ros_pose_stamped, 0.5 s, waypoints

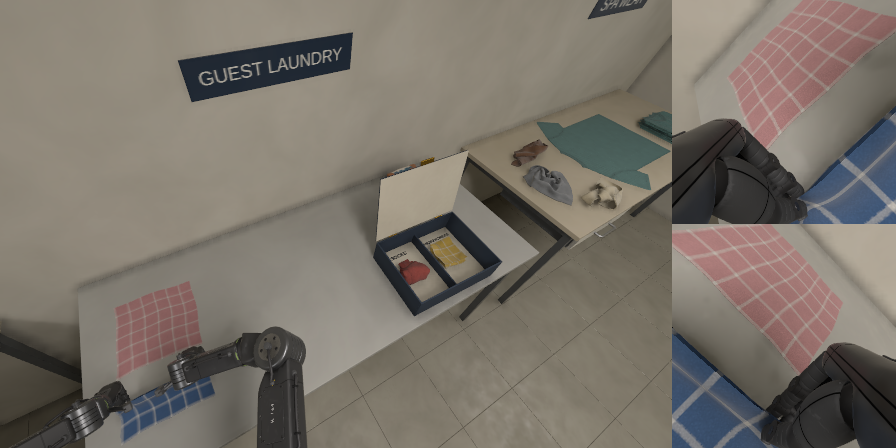R 541 -78 55, -14 -1 -99, 99 3 -14, 0, tips 12 28 105, 18 41 105, 3 40 106, -10 38 102, -23 40 92. L 541 121 57, -13 0 -99, -99 3 13, 0, tips 13 -28 105, 18 -39 105, 3 -42 105, -11 -38 102, -24 -40 92. Base. Camera 119 -304 1116, 54 -33 -77, -47 -88 5
right_pose: {position: {x: 0.5407, y: -0.0779, z: 0.0552}, orientation: {x: -0.693, y: -0.717, z: 0.053, w: 0.048}}
right_gripper: {position: 0.0000}
right_thumb: {thumb_x: 0.0123, thumb_y: 0.0283, thumb_z: 0.1052}
right_index: {index_x: 0.0179, index_y: 0.0407, index_z: 0.1050}
right_middle: {middle_x: 0.0029, middle_y: 0.0401, middle_z: 0.1060}
right_ring: {ring_x: -0.0104, ring_y: 0.0384, ring_z: 0.1023}
right_little: {little_x: -0.0233, little_y: 0.0397, little_z: 0.0921}
left_pose: {position: {x: 0.5410, y: 0.1214, z: 0.0566}, orientation: {x: 0.693, y: -0.718, z: -0.047, w: 0.047}}
left_gripper: {position: 0.0000}
left_thumb: {thumb_x: 0.0125, thumb_y: -0.0281, thumb_z: 0.1054}
left_index: {index_x: 0.0177, index_y: -0.0395, index_z: 0.1046}
left_middle: {middle_x: 0.0033, middle_y: -0.0419, middle_z: 0.1054}
left_ring: {ring_x: -0.0110, ring_y: -0.0379, ring_z: 0.1021}
left_little: {little_x: -0.0236, little_y: -0.0396, little_z: 0.0918}
base: {forward: 0.0000, left: 0.0000, turn_left: 0.000}

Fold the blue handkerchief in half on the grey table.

right_pose: {position: {x: 0.5666, y: -0.0775, z: 0.0389}, orientation: {x: -0.693, y: -0.717, z: 0.058, w: 0.052}}
right_thumb: {thumb_x: 0.0135, thumb_y: 0.0439, thumb_z: 0.1003}
right_index: {index_x: 0.0172, index_y: 0.0360, index_z: 0.1030}
right_middle: {middle_x: 0.0036, middle_y: 0.0351, middle_z: 0.1035}
right_ring: {ring_x: -0.0103, ring_y: 0.0382, ring_z: 0.1022}
right_little: {little_x: -0.0236, little_y: 0.0405, little_z: 0.0920}
left_pose: {position: {x: 0.5665, y: 0.1216, z: 0.0402}, orientation: {x: 0.693, y: -0.717, z: -0.053, w: 0.054}}
left_thumb: {thumb_x: 0.0135, thumb_y: -0.0444, thumb_z: 0.1003}
left_index: {index_x: 0.0168, index_y: -0.0332, index_z: 0.1019}
left_middle: {middle_x: 0.0036, middle_y: -0.0389, middle_z: 0.1040}
left_ring: {ring_x: -0.0110, ring_y: -0.0378, ring_z: 0.1021}
left_little: {little_x: -0.0235, little_y: -0.0396, little_z: 0.0918}
base: {forward: 0.0000, left: 0.0001, turn_left: 0.000}
